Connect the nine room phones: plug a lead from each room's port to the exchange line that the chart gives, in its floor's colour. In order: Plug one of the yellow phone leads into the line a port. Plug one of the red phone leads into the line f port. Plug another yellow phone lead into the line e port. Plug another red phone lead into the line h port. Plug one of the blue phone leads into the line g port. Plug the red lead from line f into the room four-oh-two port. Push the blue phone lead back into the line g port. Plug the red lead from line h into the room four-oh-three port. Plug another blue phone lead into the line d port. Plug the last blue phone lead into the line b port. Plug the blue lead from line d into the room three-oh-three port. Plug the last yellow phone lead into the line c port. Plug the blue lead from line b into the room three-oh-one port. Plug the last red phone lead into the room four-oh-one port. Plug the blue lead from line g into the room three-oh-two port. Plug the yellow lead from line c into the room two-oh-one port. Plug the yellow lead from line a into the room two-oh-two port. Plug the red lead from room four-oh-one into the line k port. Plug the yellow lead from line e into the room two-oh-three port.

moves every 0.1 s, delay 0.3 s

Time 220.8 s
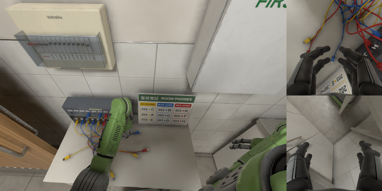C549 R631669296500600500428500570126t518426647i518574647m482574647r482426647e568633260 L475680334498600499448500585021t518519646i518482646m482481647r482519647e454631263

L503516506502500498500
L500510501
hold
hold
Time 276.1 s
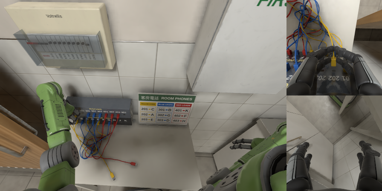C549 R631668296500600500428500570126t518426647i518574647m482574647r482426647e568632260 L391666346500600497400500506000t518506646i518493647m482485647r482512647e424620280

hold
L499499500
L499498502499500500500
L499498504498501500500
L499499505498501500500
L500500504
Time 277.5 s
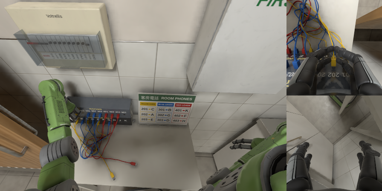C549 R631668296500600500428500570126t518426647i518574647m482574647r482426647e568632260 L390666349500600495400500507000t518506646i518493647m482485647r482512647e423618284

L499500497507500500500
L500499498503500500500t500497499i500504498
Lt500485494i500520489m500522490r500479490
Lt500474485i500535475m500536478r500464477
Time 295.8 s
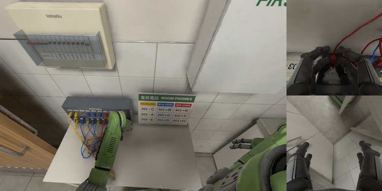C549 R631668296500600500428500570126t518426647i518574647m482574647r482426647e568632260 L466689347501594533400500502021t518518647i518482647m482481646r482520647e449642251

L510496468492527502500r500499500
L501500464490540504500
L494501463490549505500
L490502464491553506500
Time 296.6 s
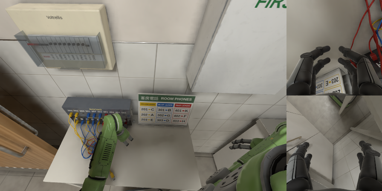C549 R631669296500600500428500570126t518426647i518574647m482574647r482426647e568634260 L468686322510599508440499580021t518518647i518482647m482482646r482519647e447638242

L485504467500552506500
L483506465500548503500
L482506465500543501500
L483505468500536501500
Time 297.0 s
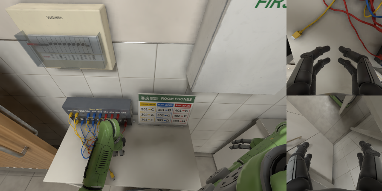C549 R631669296500600500428500570126t518426647i518574647m482574647r482426647e568634260 L462688308502600501516499599021t518518647i518482647m482482646r482519647e445634231

L486505472500528501500e498499471
L488505476500518500500e500502475
L489505480500511500500e501502480
Re500499500 L491504486500506500500e501502486
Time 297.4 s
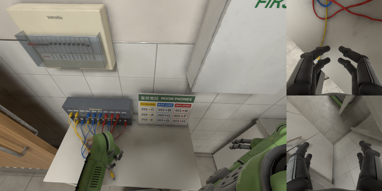C549 R631669296500600500428500570126t518426647i518574647m482574647r482426647e568634260 L455690295500600500569500573021t518518647i518482647m482482646r482519647e443632217

L494503491500503500500e501501492
L497501495e500500497
hold
hold
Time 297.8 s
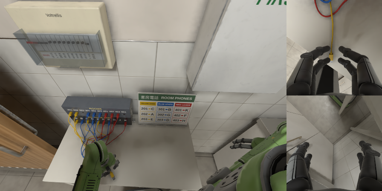C549 R631667296500600500428500570126t518426647i518574647m482574647r482426647e568632260 L451690287501600501579499561021t518518647i518482647m482482646r482519647e444631210

hold
hold
hold
hold
L500507499500501500500
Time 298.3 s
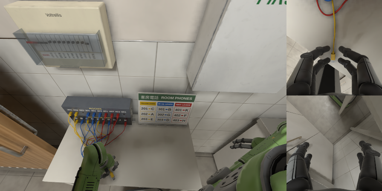C549 R631667296500600500428500570126t518426647i518574647m482574647r482426647e568632260 L450691287500600500579499561021t518518647i518482647m482482646r482519647e444631210

L501514499
L501515499500501500500
L500513500
L499509500
L499506499t500497500i500503500m500502500r500497500
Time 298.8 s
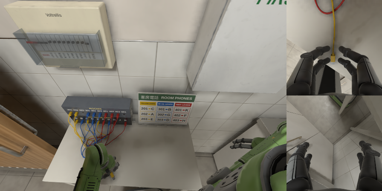C549 R631667296500600500428500570126t518426647i518574647m482574647r482426647e568632260 L451695286500600500580500560021t518518647i518482647m482482646r482519647e443632210

Lt500495500i500505500m500504500r500495500
Lt500495500i500505500m500504500r500495500
Lt500495500i500505500m500505500r500495500
Lt500495500i500505500m500505500r500495500
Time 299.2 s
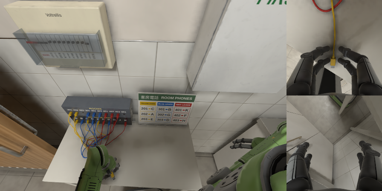C549 R631667296500600500428500570126t518426647i518574647m482574647r482426647e568632260 L451698286500600500580500560016t518516647i518484647m482483646r482516647e443633210

Lt500495500i500505500m500499500r500499500
Lt500495500i500505500m500499500
Lt500495500i500505500r500500499
Lt500499500i500501500m500502500r500497499
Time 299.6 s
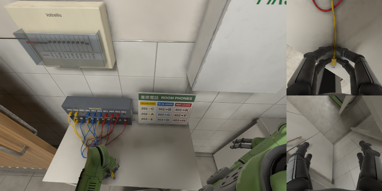C549 R631667296500600500428500570126t518426647i518574647m482574647r482426647e568632260 L451698286500600500580500560004t518509647i518490647m482485647r482514648e443633210

Lt500492496i500512494m500515494r500484494
Lt500482489i500527484m500530485r500470485
Lt500473482i500538472m500542473r500458472
Lt500472481i500539470m500544470r500457469
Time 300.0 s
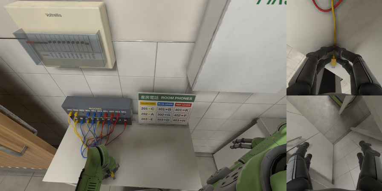C549 R631667296500600500428500570126t518426647i518574647m482574647r482426647e568632260 L451698286500600500580500560000t518506646i518493646m482485647r482512647e443633210

hold
hold
L500494500
L499487501500499500500
L499481506500496500500
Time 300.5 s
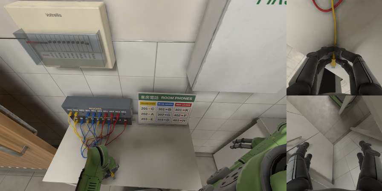C549 R631667296500600500428500570126t518426647i518574647m482574647r482426647e568632260 L451698286500600500580500560000t518504645i518495645m482487646r482511646e443633210

L498478512500493500500
L497480522500487500500
L496483532499481500500
L494481538499474500500
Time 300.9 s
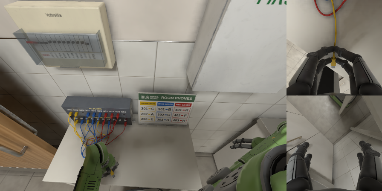C549 R631667296500600500428500570126t518426647i518574647m482574647r482426647e568632261 L451691289500600501577499564000t518504645i518495645m482487646r482511646e444632212

L491478540500469500500
L489475539500465500500
L486475536500464500500
L478476530500463500500
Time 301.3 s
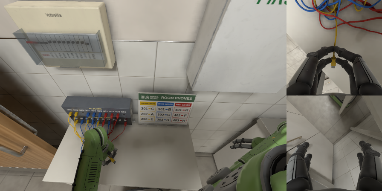C549 R631667296500600500428500570126t518426647i518574647m482574647r482426647e568632260 L448682305500600500548500588000t518504645i518495645m482487646r482511646e446633229

L470477525501461500500
L466478521501460501500e494488527
L464480518500460501500e492484524
L461483513500460500500
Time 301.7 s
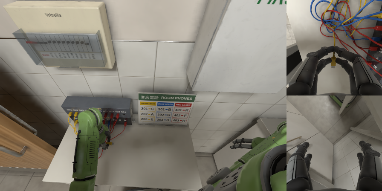C549 R631667296500600500428500570126t518426647i518574647m482574647r482426647e568632260 L438671320501600500486500599000t518504645i518495645m482487646r482511646e445631245

L458487509500459500500
L458489509500460501500
L459490513500460501500
L462492517500461501500
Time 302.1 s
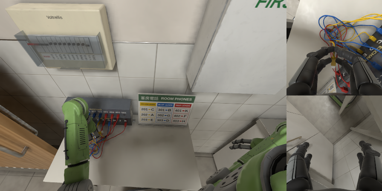C549 R631669296500600500428500570126t518426647i518574647m482574647r482426647e568633260 L423666325501600500437501578000t518504645i518495645m482487646r482511646e441628254

L465494521501463501500
L471497524501469500500
L478500525502476500500
L486503523503485501500
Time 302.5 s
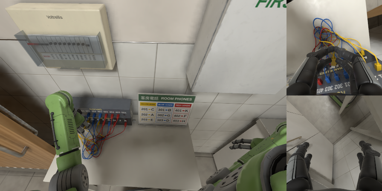C549 R631669296500600500428500570126t518426647i518574647m482574647r482426647e568633260 L406663334500600500403500524000t518504645i518495645m482487646r482511646e434627266

L492506520503492501500
L496507513502496500500
L499506508
L500504503
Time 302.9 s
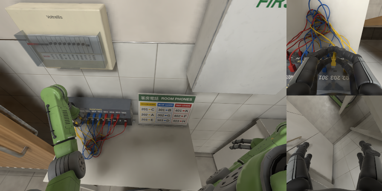C549 R631669296500600500428500570126t518426647i518574647m482574647r482426647e568633260 L400665344500600502400500503000t518504645i518495645m482487646r482511646e429627275

hold
hold
hold
L500499499501500500500
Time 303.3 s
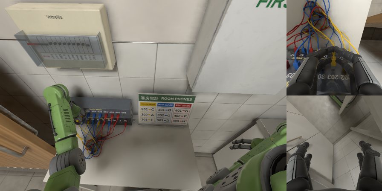C549 R631669296500600500428500570126t518426647i518574647m482574647r482426647e568633260 L400667346501600503400500503000t518504645i518495645m482487646r482511646e429628277

hold
Le501483497
hold
hold
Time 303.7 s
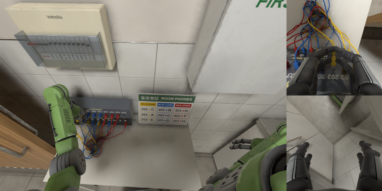C549 R631669296500600500428500570126t518426647i518574647m482574647r482426647e568633260 L400667346500600504400500503000t518504645i518495645m482487646r482511646e429629276

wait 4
L500499501498500500500
L500498503497499500500
L499498504
L500500505499500500500
L500500505
L500499505
